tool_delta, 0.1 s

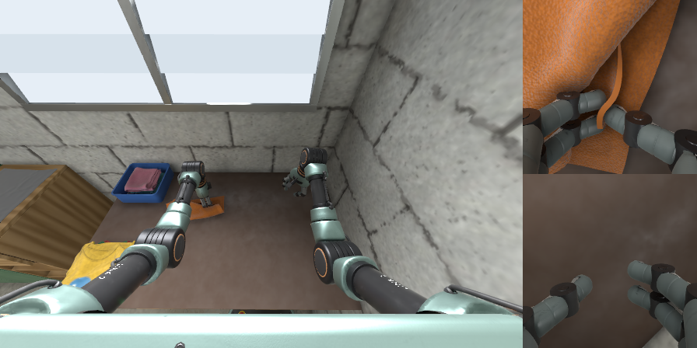R 138 651 447, -17 98 10, -69 -19 70, 29, tips 0 -24 146, 12 23 147, -12 23 147. L -264 750 448, 1 100 -2, -31 2 95, 0, tips 0 4 137, 12 -11 142, -12 -11 142. Base. Head 0 50. Camera 768, 0 77 64, 100 0 0

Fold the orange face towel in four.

R500500500500500500501t500500500i500500500m500501500 L501498501t500496501i500507499m500506499 B500500500 E500500
